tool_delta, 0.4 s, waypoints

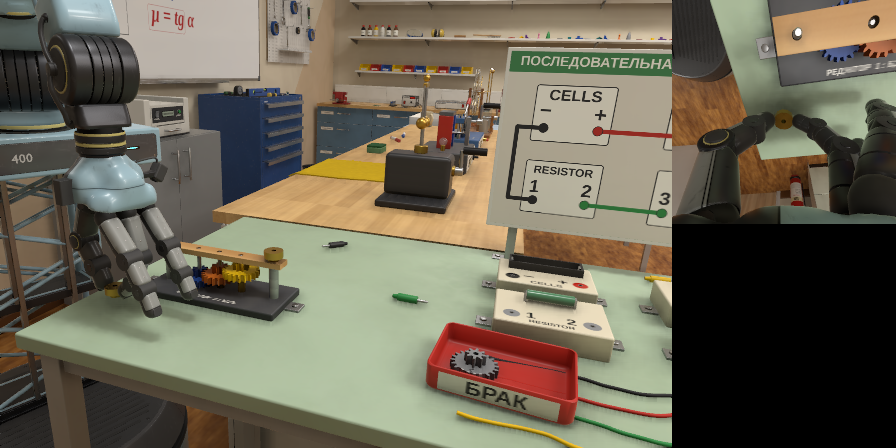R -297 287 639, -1 100 1, 86 1 -50, 22, tips 0 -24 175, 30 110 168, 0 21 177, -30 110 168. Camera 1148, 1 29 96, 100 -3 0

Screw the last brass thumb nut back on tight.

R508500443500499460485t500508497i500487507m500489497r500487507
